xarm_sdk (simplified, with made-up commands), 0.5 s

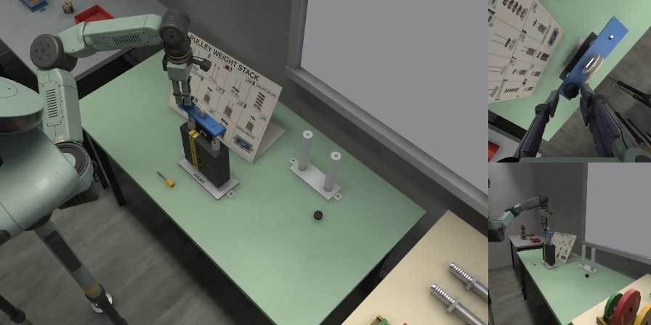R 627 12 357, 0 0 -100, -81 -59 0, 37. Base. Camera 82 -828 1418, 39 42 -82, 72 -69 -1
arm.set_servo_cartesian([627.4, 11.8, 357.1, -179.9, 0.2, -53.7])
arm.set_gripper_position(261)
base.move(0.0, 0.0, 0.0)

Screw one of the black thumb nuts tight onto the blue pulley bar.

arm.set_servo_cartesian([627.6, 11.9, 356.6, -179.9, 0.2, 12.3])
base.move(0.0, 0.1, 0.0)
